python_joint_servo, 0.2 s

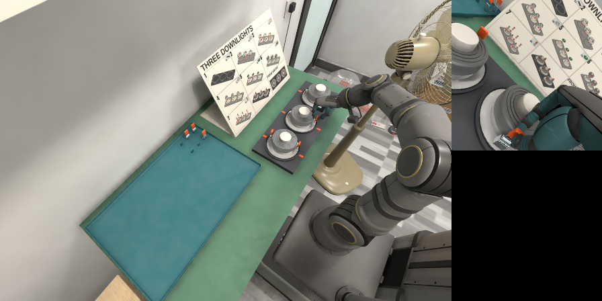R joints 16 -2 -52 117 43 55 -89, 291 -291 75, 4 0 -100, 100 -3 4, 0, tips 12 30 104, 15 46 106, 6 37 53. Torso joints 481. Base. Camera 238 287 688, 34 -38 -86, -80 -60 -5
arm.servo_j([0.275, -0.032, -0.907, 2.043, 0.749, 0.957, -1.552])
arm.gripper.move(0.000)
arm.move_thumb(0.012, 0.030, 0.104)
arm.move_index(0.015, 0.046, 0.106)
arm.move_middle(0.006, 0.037, 0.053)
torso.move(0.481)
base.move(0.000, 0.000, 0.000)

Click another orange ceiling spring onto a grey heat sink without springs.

arm.servo_j([0.275, -0.046, -0.903, 2.030, 0.726, 0.968, -1.525])
arm.gripper.move(0.001)
arm.move_thumb(0.012, 0.029, 0.104)
arm.move_index(0.014, 0.048, 0.106)
